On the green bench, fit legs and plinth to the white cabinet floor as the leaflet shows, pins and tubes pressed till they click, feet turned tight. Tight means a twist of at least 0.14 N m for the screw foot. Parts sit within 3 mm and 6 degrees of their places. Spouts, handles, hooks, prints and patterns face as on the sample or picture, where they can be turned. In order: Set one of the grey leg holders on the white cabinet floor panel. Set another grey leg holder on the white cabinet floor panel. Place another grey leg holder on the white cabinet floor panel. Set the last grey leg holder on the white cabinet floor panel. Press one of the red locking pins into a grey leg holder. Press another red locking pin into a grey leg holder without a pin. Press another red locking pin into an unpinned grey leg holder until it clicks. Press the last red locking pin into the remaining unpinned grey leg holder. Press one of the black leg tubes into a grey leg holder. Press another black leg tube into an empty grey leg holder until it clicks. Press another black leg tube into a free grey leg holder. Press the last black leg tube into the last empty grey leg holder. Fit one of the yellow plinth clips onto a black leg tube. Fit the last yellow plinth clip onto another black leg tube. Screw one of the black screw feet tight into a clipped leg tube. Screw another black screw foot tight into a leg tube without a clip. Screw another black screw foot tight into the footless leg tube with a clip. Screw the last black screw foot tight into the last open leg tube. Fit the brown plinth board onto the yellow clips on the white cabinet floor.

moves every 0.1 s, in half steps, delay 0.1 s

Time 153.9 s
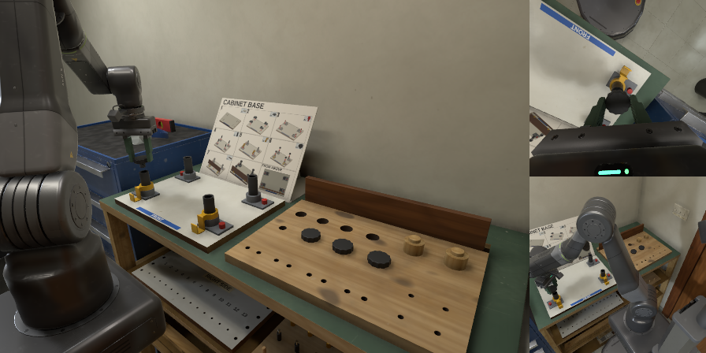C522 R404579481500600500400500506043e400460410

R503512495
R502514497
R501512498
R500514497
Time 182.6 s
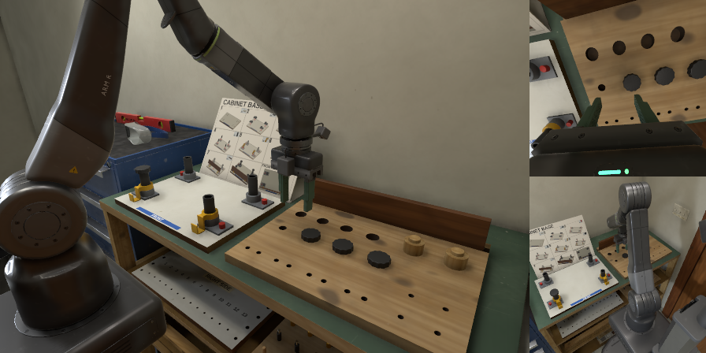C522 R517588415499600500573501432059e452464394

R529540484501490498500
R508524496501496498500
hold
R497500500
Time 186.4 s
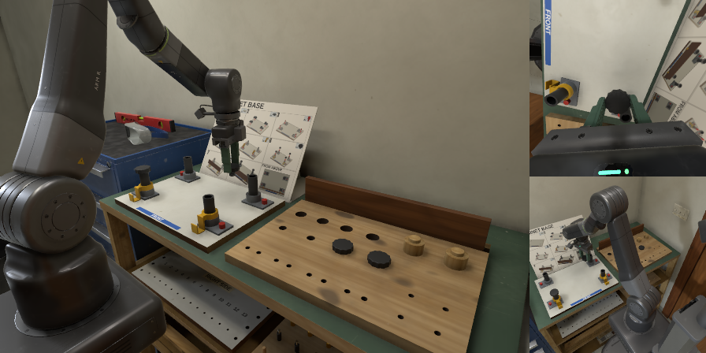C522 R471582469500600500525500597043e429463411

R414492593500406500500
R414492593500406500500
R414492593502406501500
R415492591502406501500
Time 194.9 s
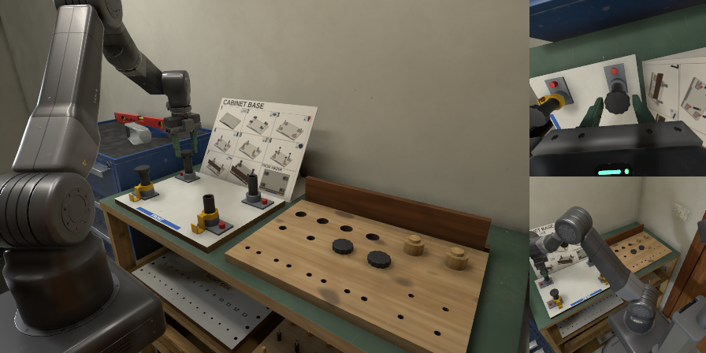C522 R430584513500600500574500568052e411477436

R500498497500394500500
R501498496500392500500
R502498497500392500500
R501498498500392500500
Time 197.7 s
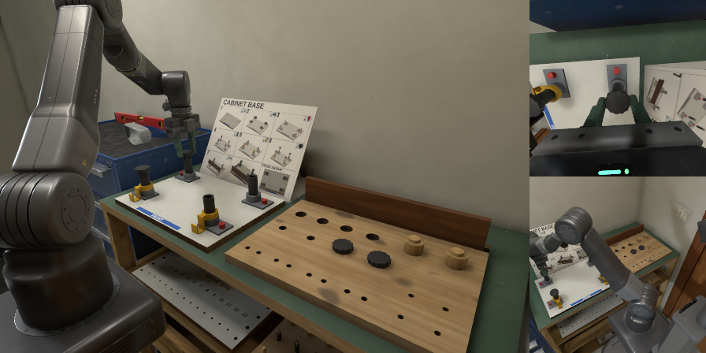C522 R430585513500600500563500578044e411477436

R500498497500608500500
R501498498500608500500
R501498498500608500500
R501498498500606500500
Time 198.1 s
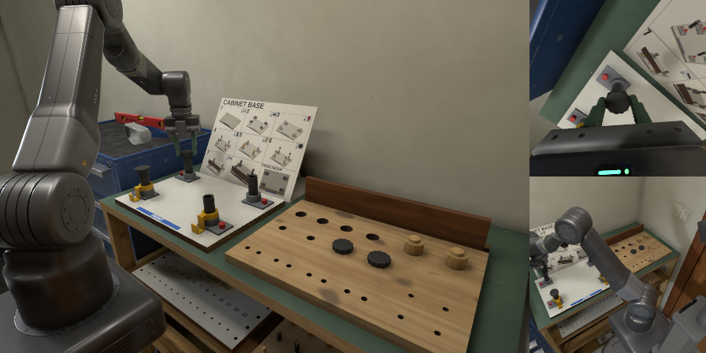C522 R430585513500600500600500496044e411477436

R501500496501606498500
R501500496501608498500
R500498497500608500500
R501498498500608500500
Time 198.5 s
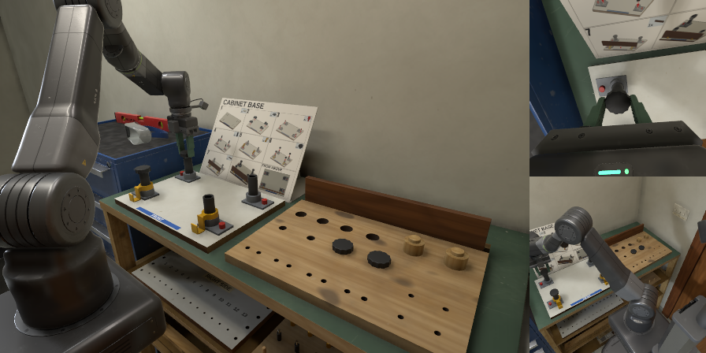C522 R430585513500600500566500425044e411477436

R501498498500608500500
R502498497500606500500
R501498496500606500500
R501498496500608500500
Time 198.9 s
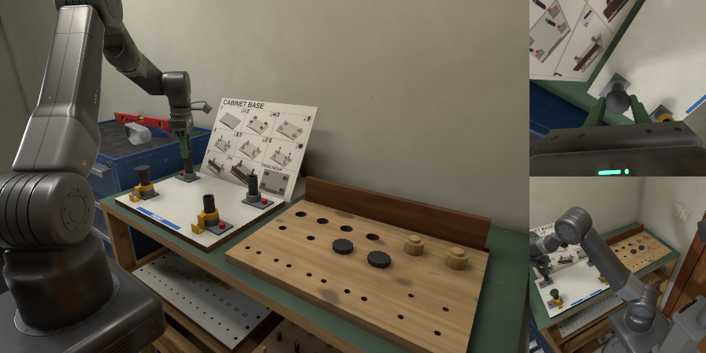C522 R430585513500600500491500400044e411477436

R501498496500608500500
R501498496500608500500
R501498496500608500500
R501498496500600500500
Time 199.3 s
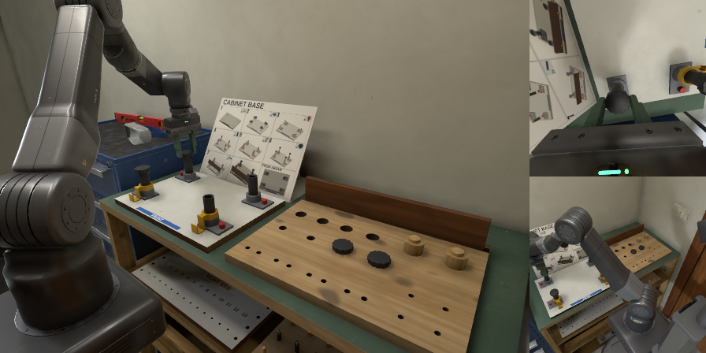C522 R430585513500600500421500439044e411477436

R501498496500562500500
hold
hold
hold
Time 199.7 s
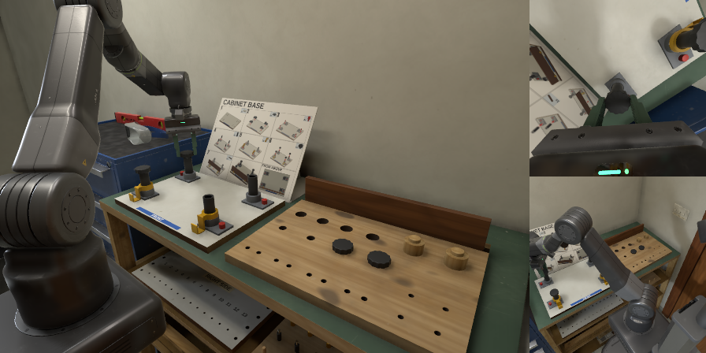C522 R430585513500600500404500473044e411477436

R501498496500500500508
hold
hold
hold
hold
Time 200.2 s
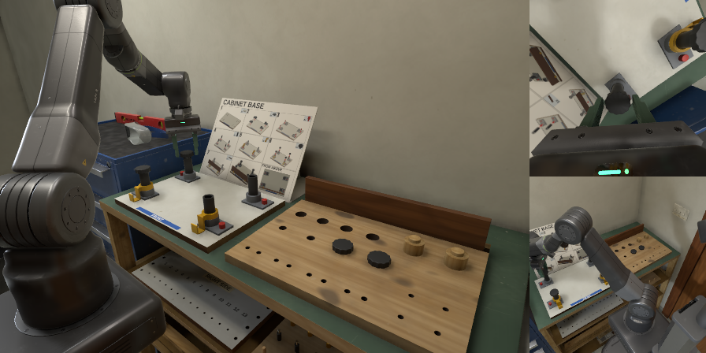C522 R430585512500600500404500473052e411477436

hold
R500498497500474500500
R500498497500432500500
R500498497500402500500
R501498498500394500500
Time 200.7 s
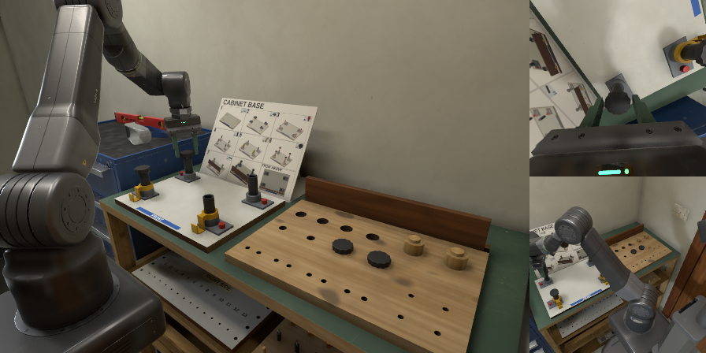C522 R430585512500600500413500451052e411477436

R501498498500394500500
R500498497500392500500
R500498497500392500500
R500498497500392500500
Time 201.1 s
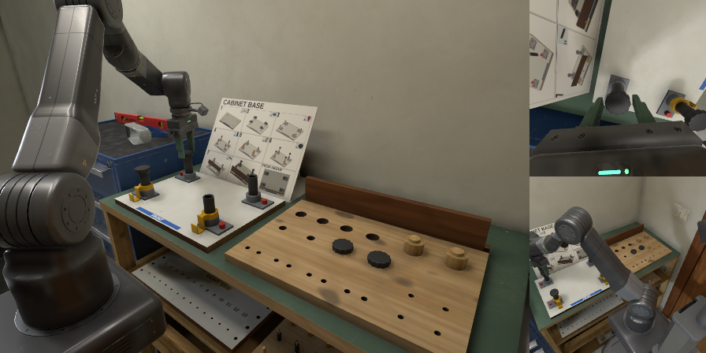C522 R430585513500600500466500406052e411477436

R500498497500394500500
R500498497500394500500
R501498498500392500500
R501498498500392500500
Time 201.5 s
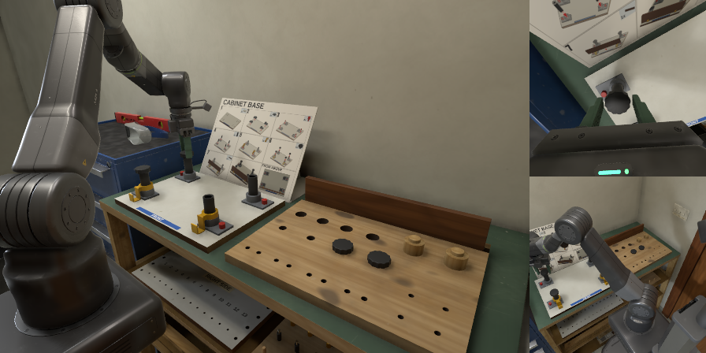C522 R430585513500600500545500411052e411477436

R500498497500394500500
R500498497500394500500
R501498496500392500500
R502498497500392500500
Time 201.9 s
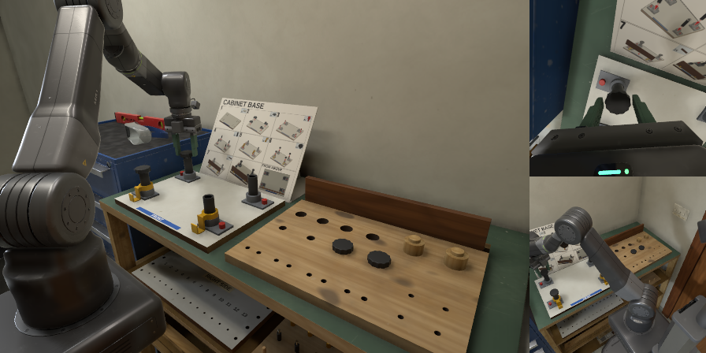C522 R430585513500600500596500472052e411477436

R501498498500392500500
R500498497500394500500
R500498497500394500500
R500498497500392500500
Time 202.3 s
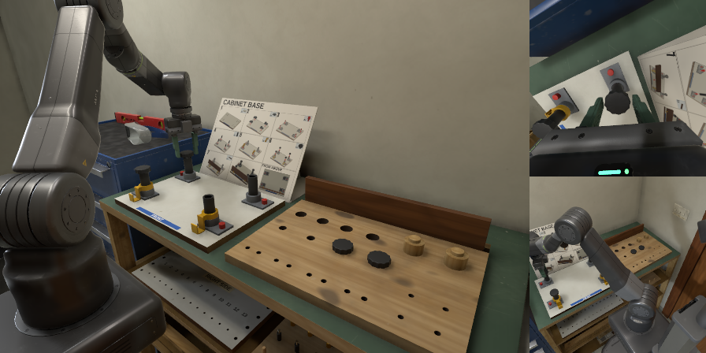C522 R430585513500600499580500560052e411478436

R500498497502392501500
R500498497502394501500
R501498498501394498500
R501498498501392498500
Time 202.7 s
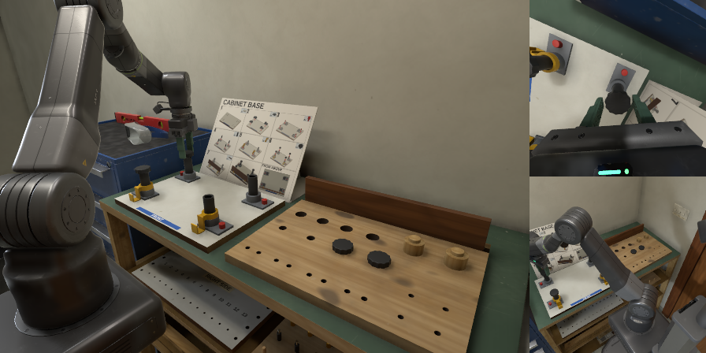C522 R430585513500600500511500599052e411477436

R500498497500392500500
R501498496500392500500
R500498497500394500500
R500498497500394500500
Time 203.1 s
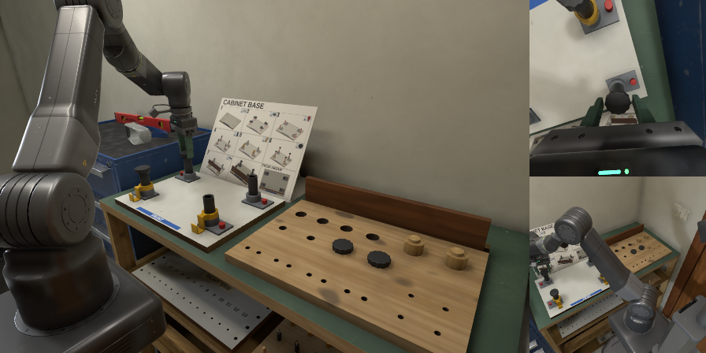C522 R430585513500600500435500576052e411477436

R500498497500416500500
R501498498500460500500
hold
hold
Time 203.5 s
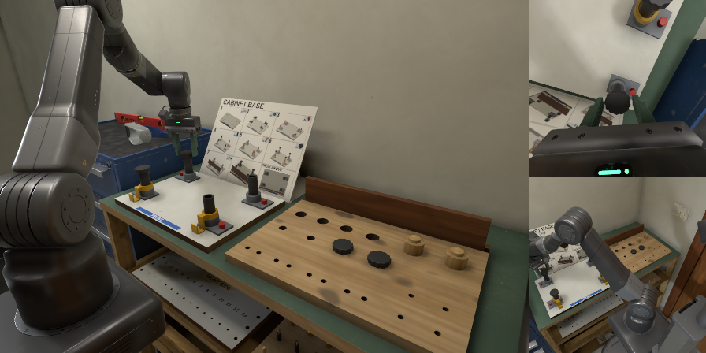C522 R430585513500600500404500528052e411478436

R501498496502500501489
hold
hold
R500498497
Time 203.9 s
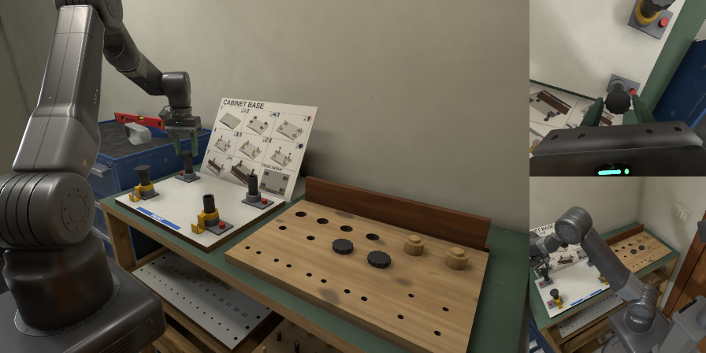C522 R430585513500600500404500527052e411477436

hold
hold
R500498497500526500500
R500498497500568500500
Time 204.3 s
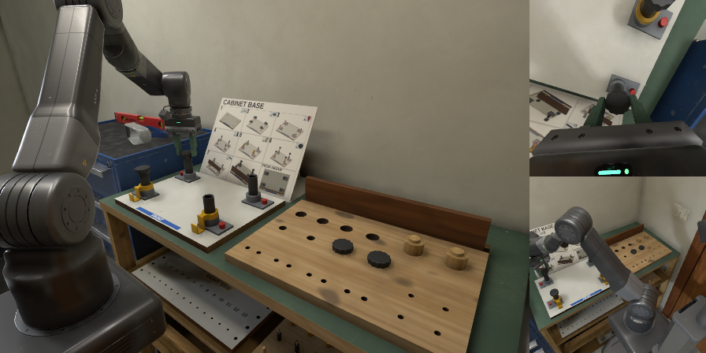C522 R430585513500600500405500530044e411477436

R500498497500596500500
R501498498500606500500
R501498498500608500500
R501498498500608500500
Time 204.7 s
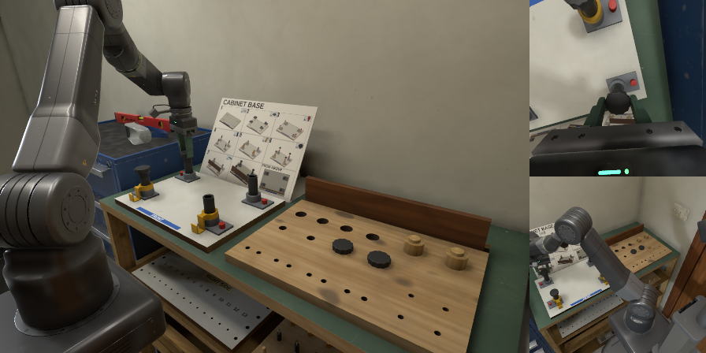C522 R430585513500600500448500585044e411477436

R500498497500608500500
R500498497500608500500
R500498497501606498500
R502498497501606498500
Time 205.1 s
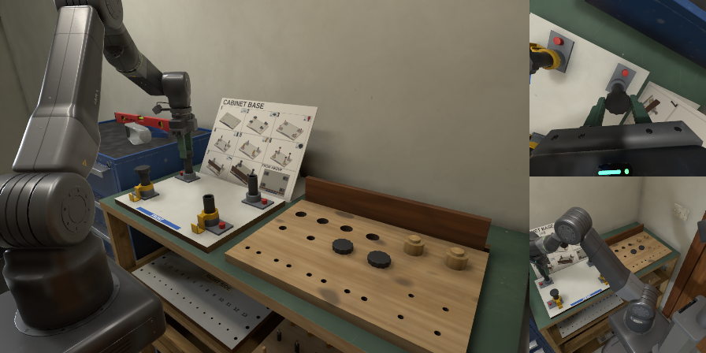C522 R430585513500600500527500596044e411478436

R502498497500608500500
R501498498500608500500
R500498497500608500500
R500498497500608500500
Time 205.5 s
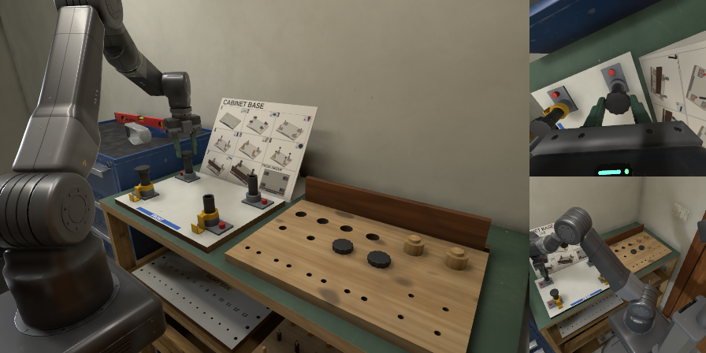C522 R430586513500600500584500555044e411478436

R502498497500608500500
R501498498501606498500
R501498498501606498500
R500498497500608500500
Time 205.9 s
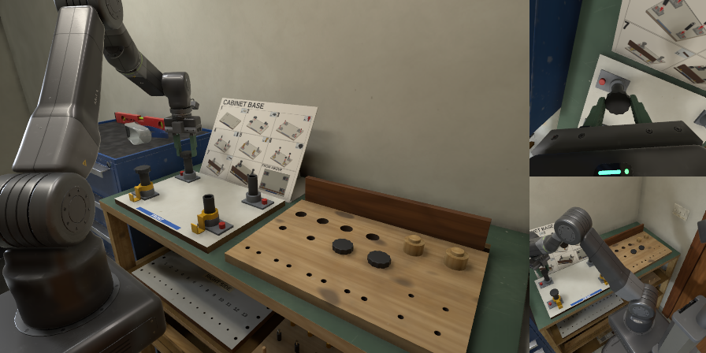C522 R430586513500600500597500477044e411478436

R501498496500608500500
R501498496500608500500
R502498497501608498500
R501498498501606498500
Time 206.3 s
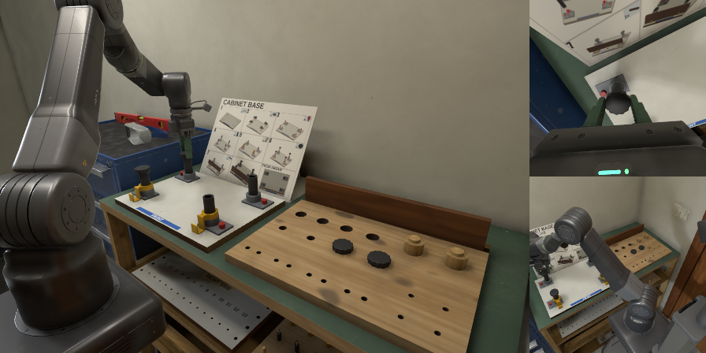C522 R430586513500600500540500408044e411478436

R500498497500606500500
R500498497500608500500
R500498497500608500500
R500498497500608500500
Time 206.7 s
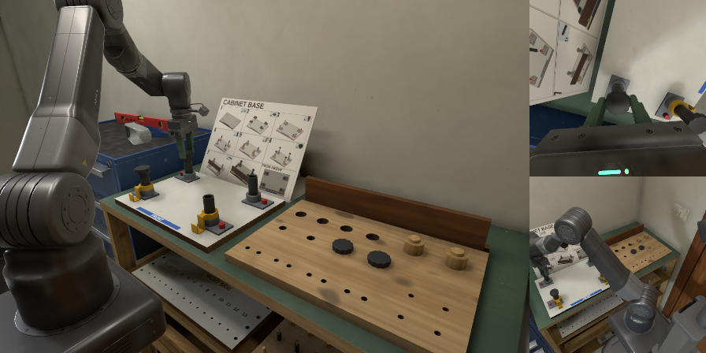C522 R430586513500600500461500408044e411478436

R500498497500608500500
R501498498501606498500
R501498498501582498500
R500498497502540501500
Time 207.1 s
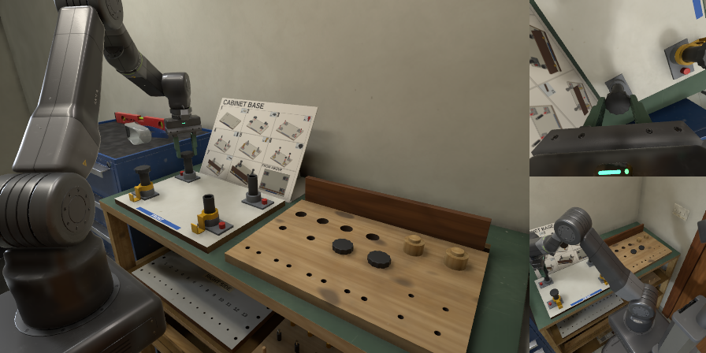C522 R430586513500600500407500463044e411478437

hold
hold
hold
R500498497500500500508
hold
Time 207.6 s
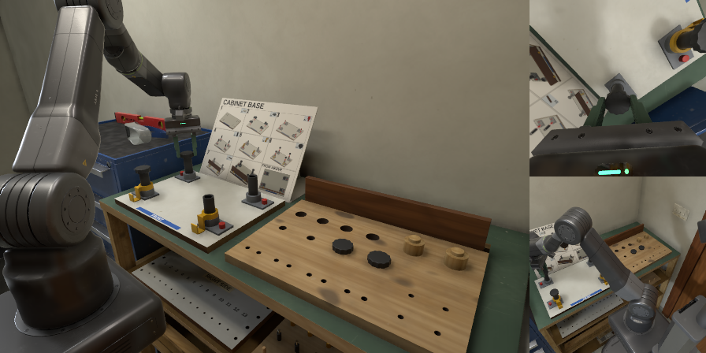C522 R430586513500600500404500473044e411478436

hold
hold
R501498498500476500500
R501498498500432500500
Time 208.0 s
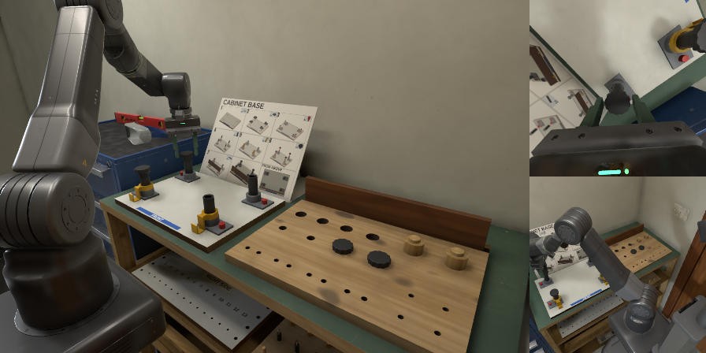C522 R430586513500600500404500473052e411478436

R501498496500402500500
R501498496500394500500
R500498497502392501500
R501498498502392501500
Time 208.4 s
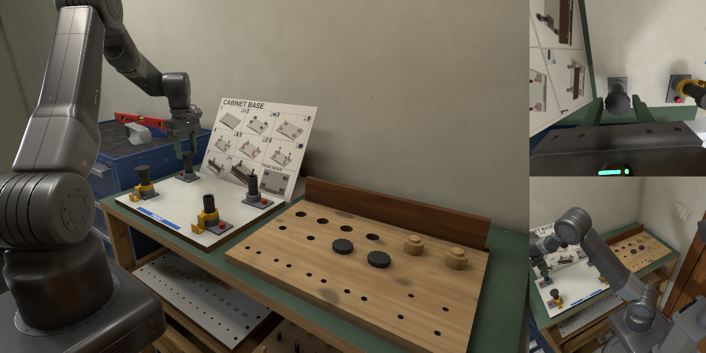C522 R430586512500600499439500421052e411478436

R501498498500394500500
R500498497500394500500
R500498497500392500500
R500498497500392500500
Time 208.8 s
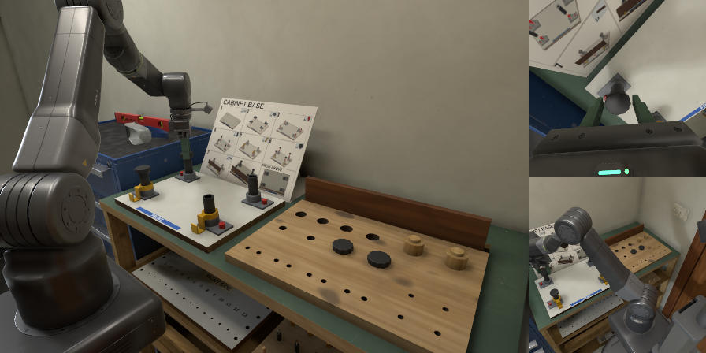C522 R430586513500600500526500404052e411478437

R500498497500394500500
R500498497500394500500
R501498496500392500500
R501498498500392500500
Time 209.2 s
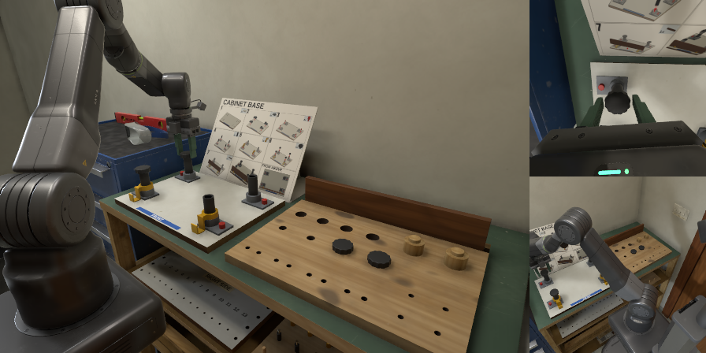C522 R430586513500600500588500453052e411478437

R501498498500392500500
R500498497500394500500
R500498497502394501500
R500498497502392501500
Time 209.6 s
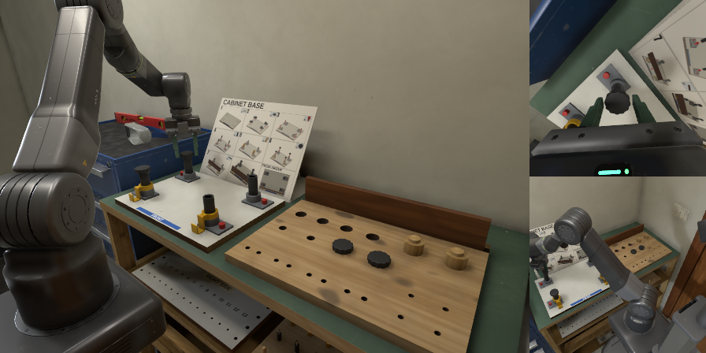C522 R430586513500600500595500533052e411478437

R502498497500392500500
R500498497501394498500
R500498497501394498500
R500498497500392500500
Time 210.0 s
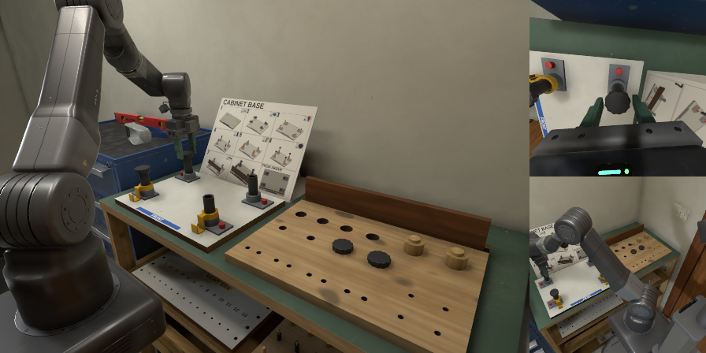C522 R430586513500600500541500591052e411478436

R501498496500392500500
R502498497500392500500
R500498497500392500500
R500498497500394500500
